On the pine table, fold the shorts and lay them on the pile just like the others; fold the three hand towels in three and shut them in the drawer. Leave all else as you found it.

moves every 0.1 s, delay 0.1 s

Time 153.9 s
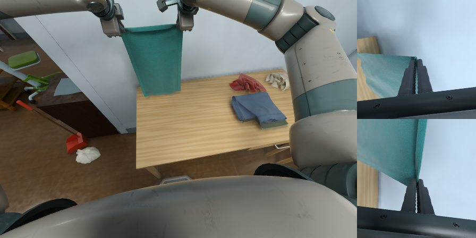C558 R499559418486560578490420560004e589539347 L435560407487561578489420560005e374517304 E491557

R499522494496500499500 L498523494495500500500
R503524486495500499500 L501524486495500499500
R505525480494501499500 L504524479494500499500
R506526475493501499500 L504526474494500499500
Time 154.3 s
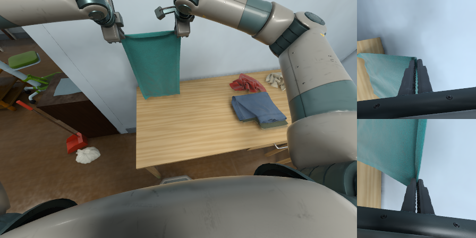C558 R497566418486563576489423562004e587542347 L433567406487564576489423563005e373521304 E491557

R507527473493501498500 L505526472493499499500
R507528472493500498500 L505527471493499499500e498506500
R507529471492500498500 L505528472492499499500e498505500
R507529471491500498500 L505528471492500499500
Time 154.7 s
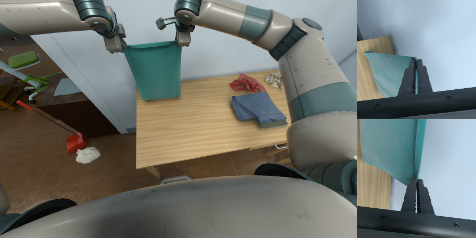C558 R498575410487568572488427567004e589545347 L434575399488569572488427568005e371523304 E491557

R507529470491501499500 L505529469491500499500
R507530468491501498500 L505530468491500499500
R508530467491500498500 L506530467491500499500
R508530466491500498500 L506530466491499498500
